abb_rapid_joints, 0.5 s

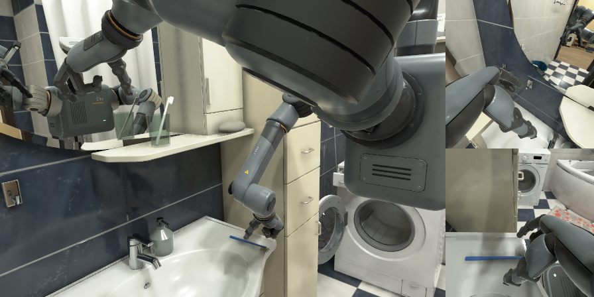R joints 89 16 -120 83 -103 78 33, 466 -78 902, 53 -1 -85, -31 -93 -18, 52, tips 17 -1 124, 28 91 125, 6 44 75, -13 40 66. L joints 112 128 -89 117 -93 63 -96, 504 388 1395, 52 -38 -76, -58 -81 1, 83, tips 17 3 124, 28 -96 125, 6 -97 125, -13 -41 67. Torso joints 804. Camera -62 674 1395, 65 -73 -21, -75 -66 -5
T_ROB_R: MoveAbsJ [88.9,16.3,-120.1,82.8,-102.9,77.6,32.6], vmax, fine, tool0;
T_ROB_R: g_MoveTo 51.7;
T_ROB_R: Set_thumb [17.1,-0.9,123.7];
T_ROB_R: Set_index [27.6,90.7,125.0];
T_ROB_R: Set_middle [5.6,43.9,74.7];
T_ROB_R: Set_ring [-13.1,39.9,66.2];
T_ROB_L: MoveAbsJ [111.7,127.5,-88.6,117.2,-92.7,62.8,-95.8], vmax, fine, tool0;
T_ROB_L: g_MoveTo 83.3;
T_ROB_L: Set_thumb [16.6,3.5,124.0];
T_ROB_L: Set_index [28.1,-95.9,125.1];
T_ROB_L: Set_middle [5.6,-96.8,124.7];
T_ROB_L: Set_ring [-13.1,-40.5,66.6];
Set_torso [804.4];

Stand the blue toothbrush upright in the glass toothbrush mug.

T_ROB_R: MoveAbsJ [86.8,15.7,-120.3,80.2,-104.0,75.7,34.5], vmax, fine, tool0;
T_ROB_R: g_MoveTo 23.1;
T_ROB_R: Set_thumb [17.1,19.3,123.8];
T_ROB_R: Set_index [26.1,72.5,125.2];
T_ROB_R: Set_middle [5.6,44.0,74.1];
T_ROB_R: Set_ring [-13.3,40.0,66.1];
T_ROB_L: g_MoveTo 83.5;
T_ROB_L: Set_thumb [17.3,3.4,123.9];
T_ROB_L: Set_index [28.0,-96.0,125.1];
T_ROB_L: Set_middle [5.6,-97.0,124.7];
T_ROB_L: Set_ring [-13.3,-40.5,66.1];
